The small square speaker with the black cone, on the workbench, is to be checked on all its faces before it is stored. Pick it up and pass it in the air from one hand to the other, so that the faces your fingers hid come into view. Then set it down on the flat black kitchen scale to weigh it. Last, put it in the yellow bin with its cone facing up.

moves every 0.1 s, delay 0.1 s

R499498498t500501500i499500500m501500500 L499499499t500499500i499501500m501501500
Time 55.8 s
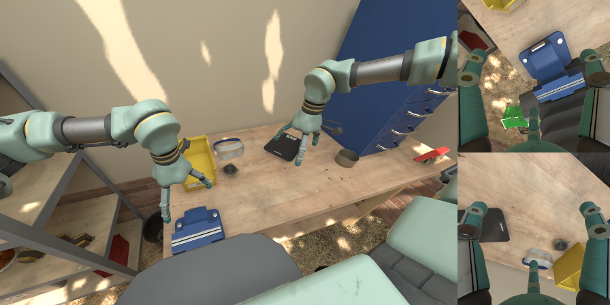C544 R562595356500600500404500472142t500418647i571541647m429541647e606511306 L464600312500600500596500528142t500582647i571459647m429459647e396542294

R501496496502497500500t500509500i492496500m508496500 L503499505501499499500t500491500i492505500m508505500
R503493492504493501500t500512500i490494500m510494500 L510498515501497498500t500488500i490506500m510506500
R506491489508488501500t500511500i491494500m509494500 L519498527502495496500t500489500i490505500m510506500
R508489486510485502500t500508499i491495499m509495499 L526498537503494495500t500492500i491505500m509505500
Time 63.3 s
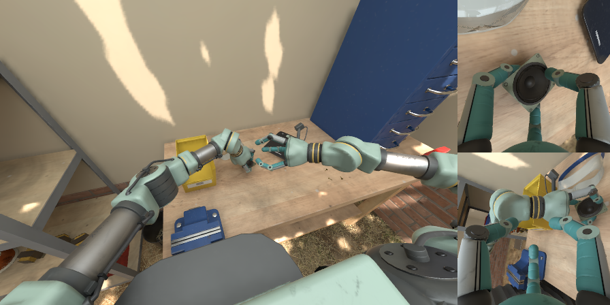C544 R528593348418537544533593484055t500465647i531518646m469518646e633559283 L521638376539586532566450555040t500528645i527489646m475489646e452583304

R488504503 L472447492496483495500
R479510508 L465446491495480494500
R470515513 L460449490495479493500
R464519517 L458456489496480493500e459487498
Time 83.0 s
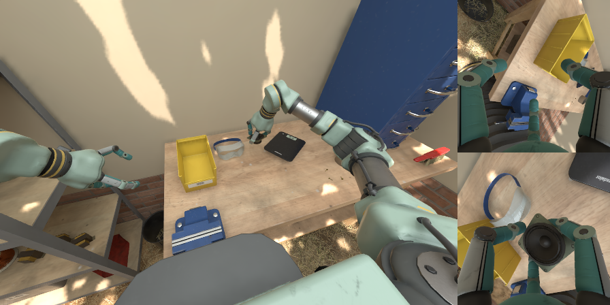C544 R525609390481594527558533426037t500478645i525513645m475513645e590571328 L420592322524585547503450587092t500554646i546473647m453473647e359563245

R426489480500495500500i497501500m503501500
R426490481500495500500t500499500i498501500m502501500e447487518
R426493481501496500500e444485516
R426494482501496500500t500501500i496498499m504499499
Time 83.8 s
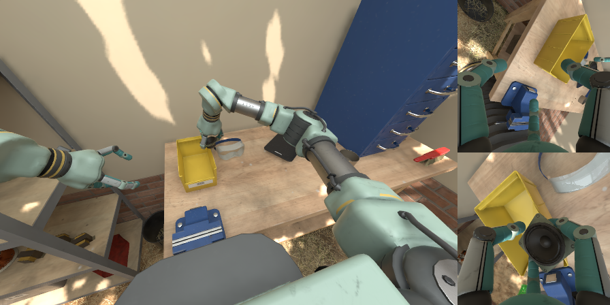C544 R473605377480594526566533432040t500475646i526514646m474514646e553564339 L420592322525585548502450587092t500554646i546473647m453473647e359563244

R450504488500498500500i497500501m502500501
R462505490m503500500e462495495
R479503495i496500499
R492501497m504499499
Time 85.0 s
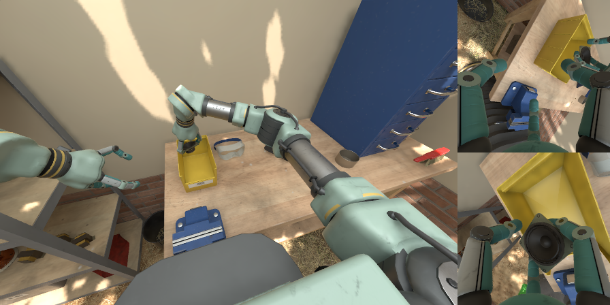C544 R454608373479594526568533434043t500471647i526514647m474514647e534561338 L420592322525584548502450587092t500554646i546473647m453473647e360563245

Rm507499499
Rm507499498
hold
hold
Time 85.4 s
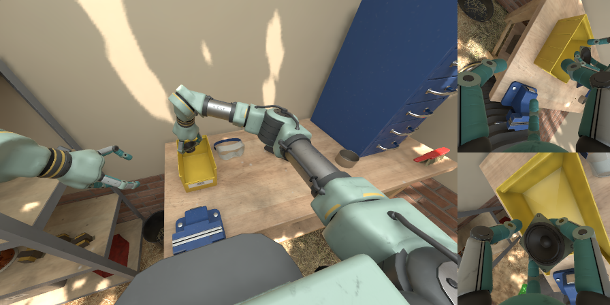C544 R454608373479594526568533434042t500471647i526514647m475514647e534561338 L420592322525584548502450587092t500554646i546473647m453473647e359563245

R502501500505497505500i493499499
R502504501511495511500
R503507501515493515500e534527501
R503510501514493515500e532524500
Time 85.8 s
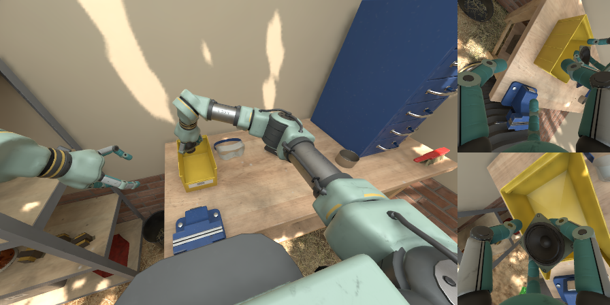C544 R454609374471590532567543439042t500471647i526514647m475514647e538564338 L420593322525584548502450587092t500554646i546473647m453473647e360563245

R502524500510495510500e520526497
R501541499i492499498m507500498
R500555498
R500559499
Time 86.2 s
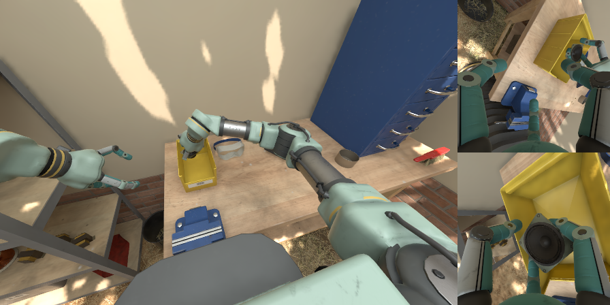C544 R454618375460582540565556449042t500471647i526514647m475514647e546574337 L420592322525584548503450587092t500554646i546473647m453473647e359563245

R501553499
R502543499
R503530499
R502520498i492499498
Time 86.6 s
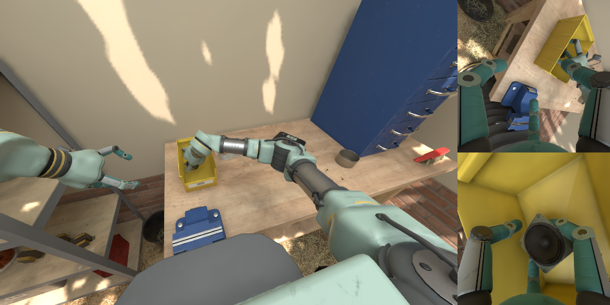C544 R454637375460583540565556448042t500471647i525514647m475514646e546586334 L420593322525584548502450587092t500554646i546473647m453473647e359563244

R501511498
R501506499
Rm508499499
hold
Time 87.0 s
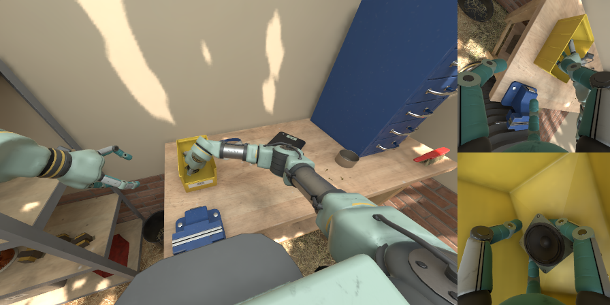C544 R454642375460582540565556449042t500471647i525514646m475514646e546589332 L420592322525584548502450587092t500554646i546473647m453473647e359563245

hold
Rt500496500i496502499m504502499
Rt500487500i505507499m495507499
R501497499t500480500i515512500m485512499
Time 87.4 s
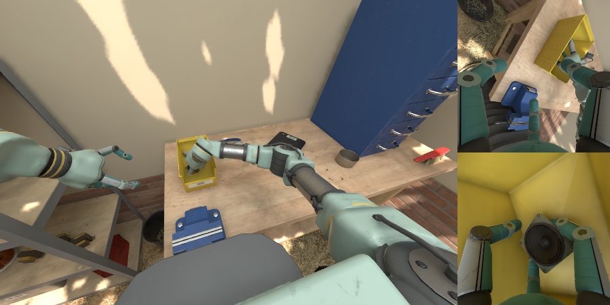C544 R454642375460582540565556449044t500469647i526516646m474516647e546589332 L420592322525584548502450587092t500554646i546473647m453473647e359563245

R501496499t500481500i520513499m480513499
R501496499i517509500m483508500
R501496499t500495500i509502500m491502500
R502496499
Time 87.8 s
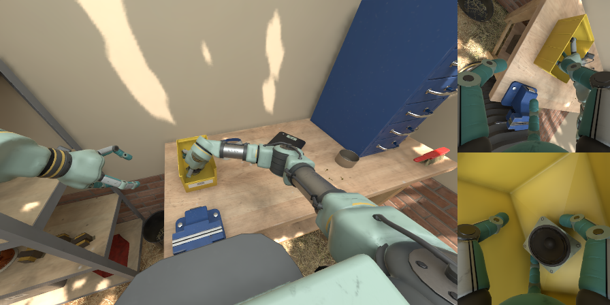C544 R454641375460583540565556449088t500449647i544528646m456528646e546589332 L420592322525584548502450587092t500554646i546473647m453473647e359563245

R502496499m500498500
R502496499
R501496499i499499500
R501496499
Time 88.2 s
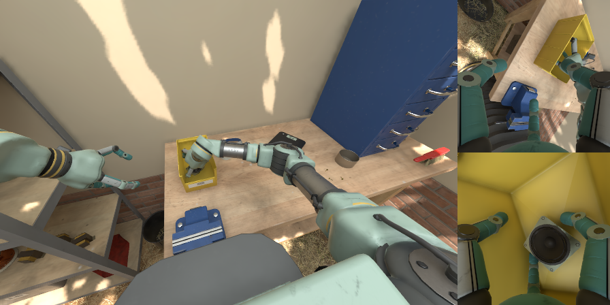C544 R454640375460583540565556449089t500448647i546527646m455526646e546589333 L420592322525584548502450587092t500554646i546473647m453473647e359563245

R501496499
R501496499
R501494499
R502491499
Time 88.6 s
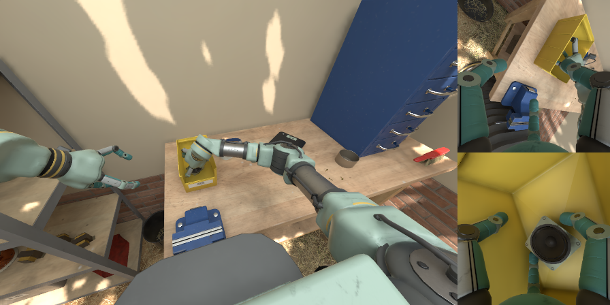C544 R454639375460583540565556449088t500448647i545526646m455526646e546588333 L420592322525584548502450587092t500554646i546473647m453473647e359563245

R502486499
R502479499
R501471499
R501458500
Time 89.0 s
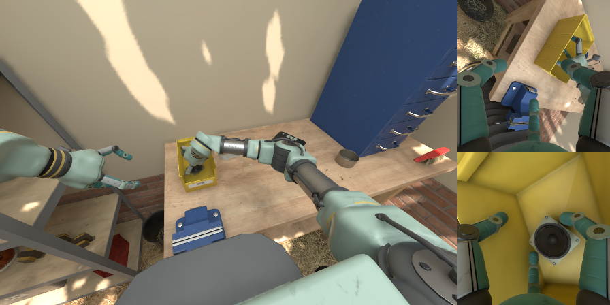C544 R454634375460582540565556449088t500448647i545526646m455526646e546586334 L420592322525584548502450587092t500554646i546473647m453473647e359563245

R501447499
R501439499
R502439497
R508444490
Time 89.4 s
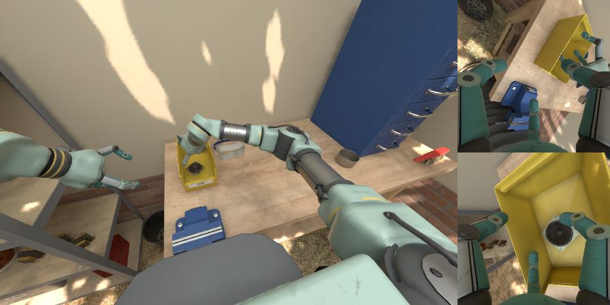C544 R454617375460582540565556449088t500448647i545526646m455526646e547576337 L420592322525584548502450587092t500554646i546473647m453473647e359563245

R514451482
R520463475
R521474473
R516486480
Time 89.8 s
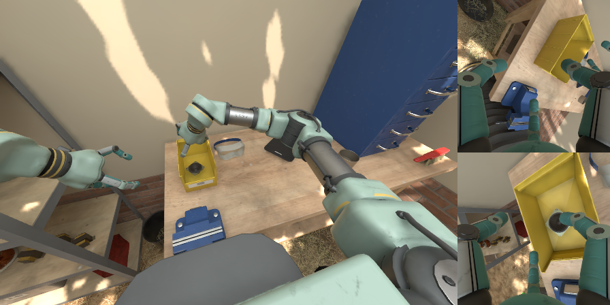C544 R458601369460582540565557449088t500448647i545526646m455526646e551564339 L420592322525584548502450587092t500554646i546473647m453473647e359563245

hold
R503498497
hold
hold
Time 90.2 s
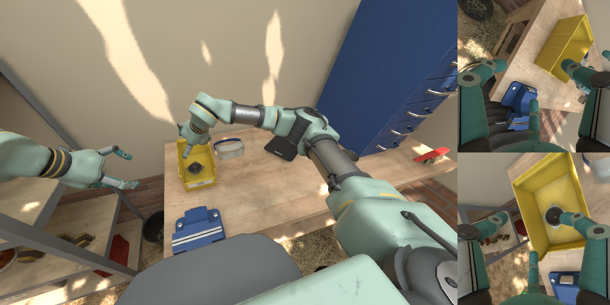C544 R461599365460582540565556449088t500448647i545526646m455526646e554562339 L420592322525584548502450587092t500554646i546473647m453473647e359563245

hold
hold
hold
hold
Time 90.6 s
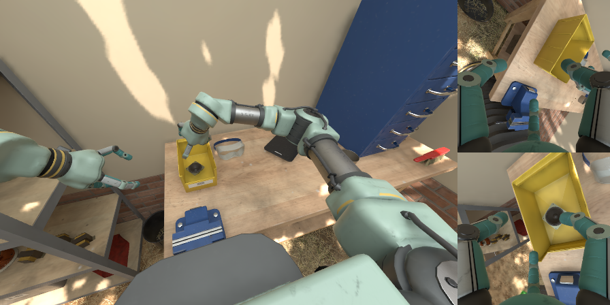C544 R461599365460583540565556449088t500448647i545526646m455526646e554562339 L420592322525584548502450587092t500554646i546473647m453473647e359563245

hold
hold
hold
hold
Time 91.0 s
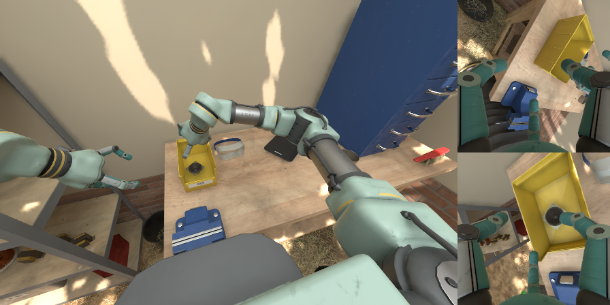C544 R461599365460583540565556449088t500448647i545526646m455526646e554562339 L420592322525584548502450587092t500554646i546473647m453473647e359563245

done
